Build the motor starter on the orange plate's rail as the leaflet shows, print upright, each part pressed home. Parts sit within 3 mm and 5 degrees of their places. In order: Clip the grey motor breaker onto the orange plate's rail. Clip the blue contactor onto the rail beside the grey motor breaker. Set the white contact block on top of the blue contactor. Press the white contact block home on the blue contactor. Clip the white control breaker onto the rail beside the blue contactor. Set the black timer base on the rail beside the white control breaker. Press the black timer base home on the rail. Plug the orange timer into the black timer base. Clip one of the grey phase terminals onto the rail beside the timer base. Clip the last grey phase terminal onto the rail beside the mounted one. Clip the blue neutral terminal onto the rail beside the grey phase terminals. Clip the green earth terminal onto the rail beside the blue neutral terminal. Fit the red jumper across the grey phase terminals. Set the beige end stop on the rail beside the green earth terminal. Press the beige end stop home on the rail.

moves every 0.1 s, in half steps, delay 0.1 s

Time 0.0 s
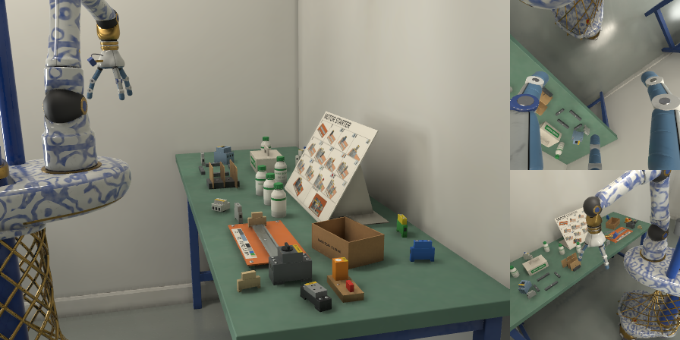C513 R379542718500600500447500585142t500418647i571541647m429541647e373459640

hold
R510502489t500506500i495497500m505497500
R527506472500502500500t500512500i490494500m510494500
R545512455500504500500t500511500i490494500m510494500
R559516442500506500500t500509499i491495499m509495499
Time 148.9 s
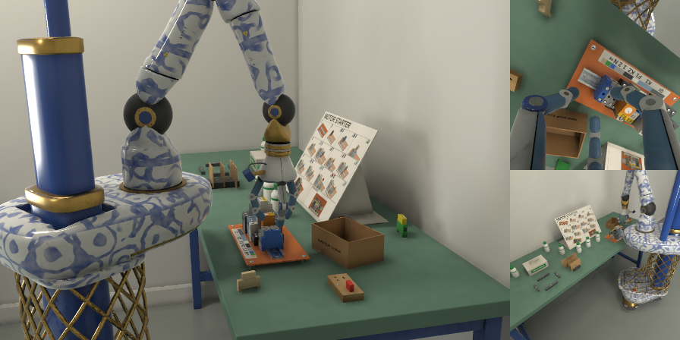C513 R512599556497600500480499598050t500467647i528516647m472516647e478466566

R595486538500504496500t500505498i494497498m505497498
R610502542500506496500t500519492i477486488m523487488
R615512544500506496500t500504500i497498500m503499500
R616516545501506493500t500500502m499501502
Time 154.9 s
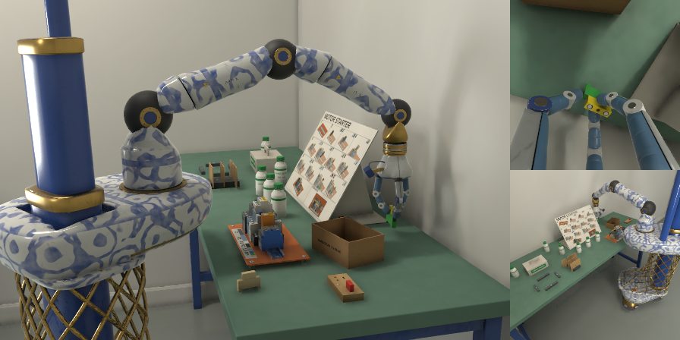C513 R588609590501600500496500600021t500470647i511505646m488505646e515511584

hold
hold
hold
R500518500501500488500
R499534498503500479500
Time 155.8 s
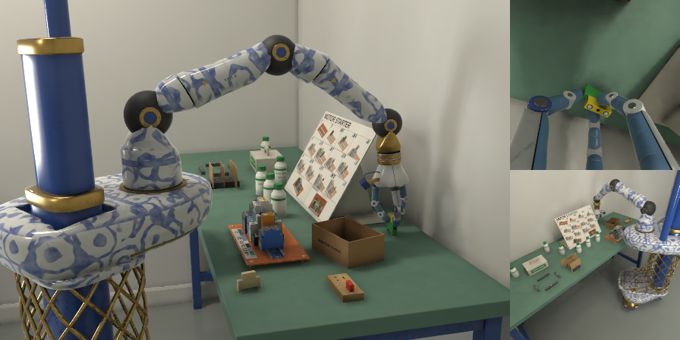C513 R589615589510600501496500600021t500470647i511505646m488505646e514509585

hold
hold
R500500500
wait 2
Ri513507500m487507500
Ri512507498m488507498
Ri512507498m488507498
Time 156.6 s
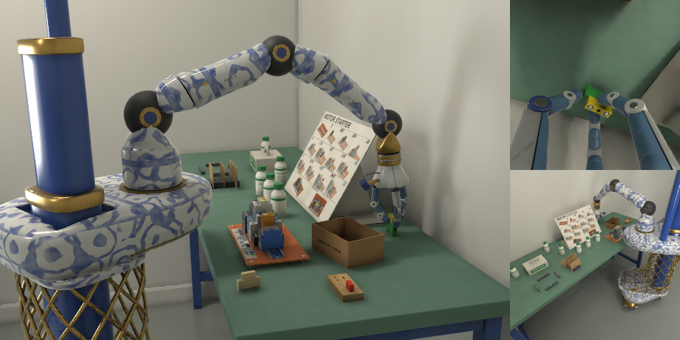C513 R589615589510600501496500600022t500470647i512506646m487506646e514509585

Ri506504500m493504500
Ri499500502m500501502
Ri496499502m503499502
hold
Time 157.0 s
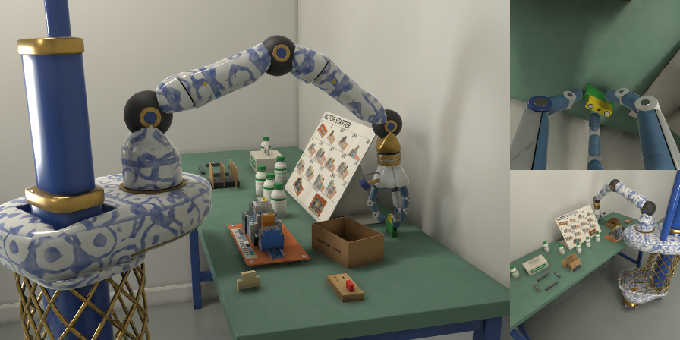C513 R589615589510600501496500600039t500470647i522512646m476513646e514509585

hold
Rm502500500
Rm501500500
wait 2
R500478500
R500458500
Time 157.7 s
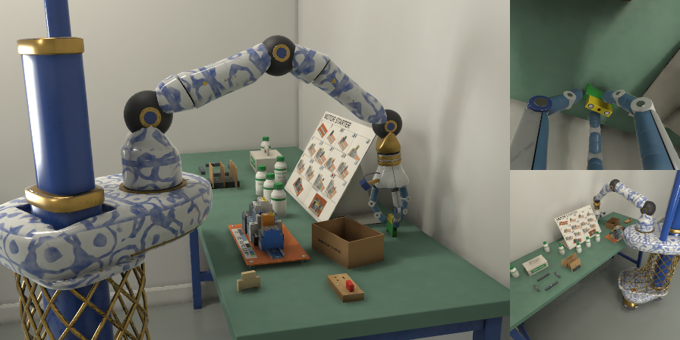C513 R589615589510600501496500600034t500470647i519511646m480512646e514509585

R500454500499500507500
R500462500500500513500
R503476501500500513500
R500486500499500512500
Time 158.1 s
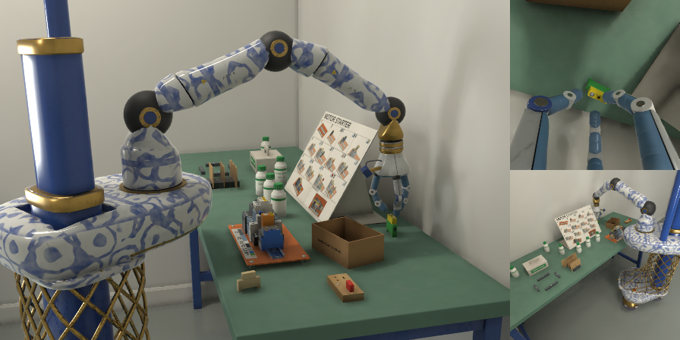C513 R589606589505600500496500600034t500470647i519511646m480512646e513507584

R500492500
hold
hold
hold
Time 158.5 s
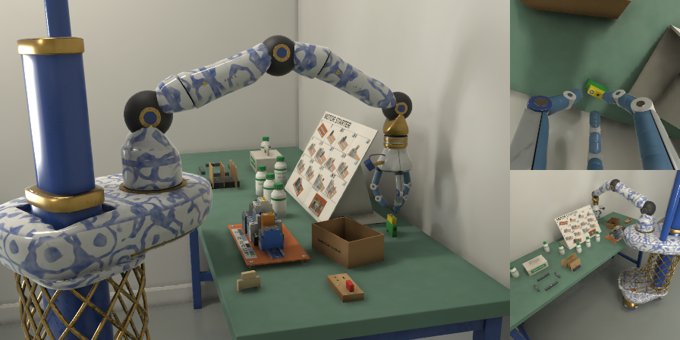C513 R588604589500600500496500600034t500470647i519511646m480512646e514509584

hold
R496502491500486500500t500498500i509505501m493504500
R493502479500470500500t500493500i513507501m488507500e498488490
R487502467500454500500i512507500e498482481
R484500461502442499500e498478472
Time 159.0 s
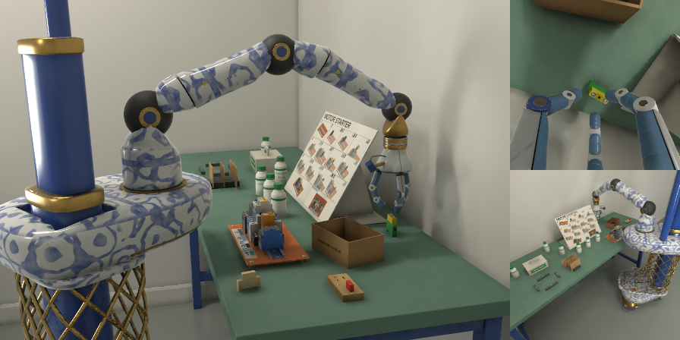C513 R588605587500600500486500599044t500468647i525514647m475514647e514508583

R483500453502432499500
R482502451500426500500
R487504467500422500500
R497504488500420500500
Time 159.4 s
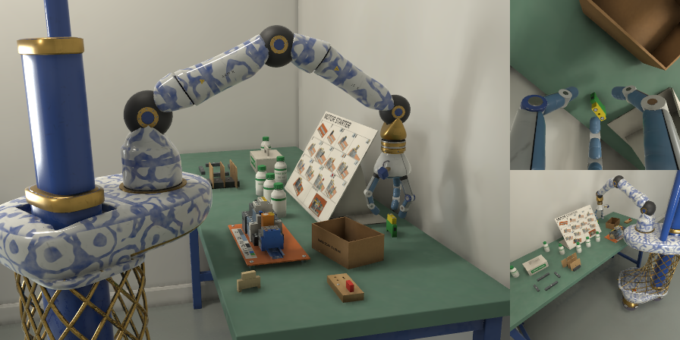C513 R585605579501600501447500585057t500463647i532518646m468518647e513503575

R509502515500420500500
R519502535500422500500
R520502544500430500500
R520502539500442500500
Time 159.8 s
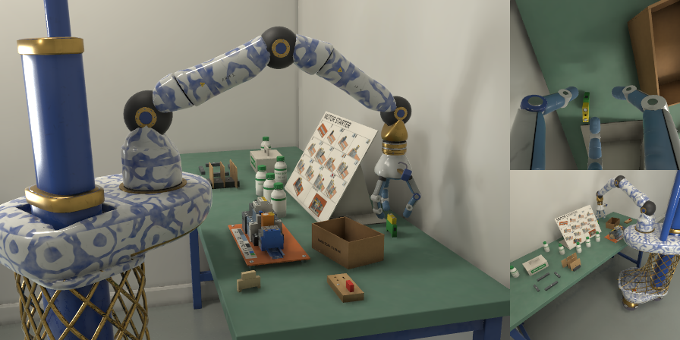C513 R585606578500600500409500542058t500463647i532519646m468518647e514505572

R516502530502454499500
R511502524502466499500
R506500513500482500500
hold
